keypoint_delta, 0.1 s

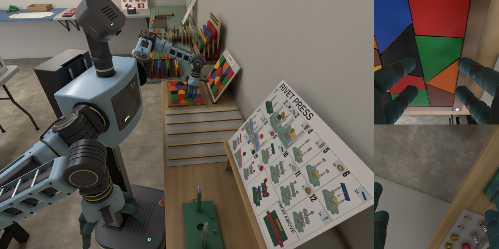R -183 518 255, -1 100 0, 87 0 50, 112, tips 19 -66 131, 19 66 131, -19 66 131, -19 -66 131. L 12 701 1152, -24 97 -2, 10 0 -100, 43, tips 19 30 131, 19 -30 131, -19 -30 131, -19 30 131. Base. Camera 747, 0 63 78, 100 0 0

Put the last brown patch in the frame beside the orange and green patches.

R500500500500500500500500500r500500500 L500489500504501472499501529t500518500i500482500m500482500r500518500
